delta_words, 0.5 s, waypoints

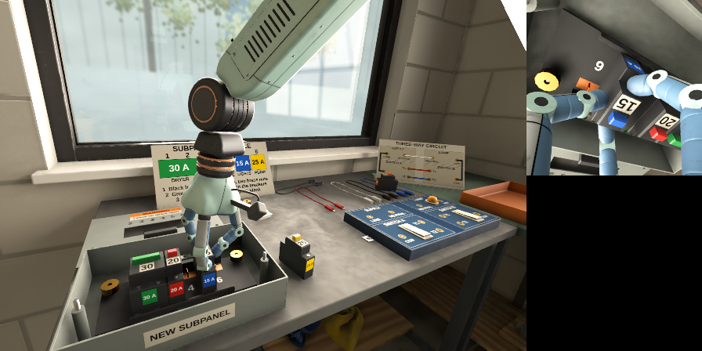R -88 262 361, -11 99 -4, -89 -12 -45, 32, tips 0 -15 140, 28 6 140, -27 6 141. Base. Camera 330, 1 30 95, 100 -5 0

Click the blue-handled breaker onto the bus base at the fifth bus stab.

R right 2 up 7 tipright 1 close 15t500501500i475496494m524496493 B500500500
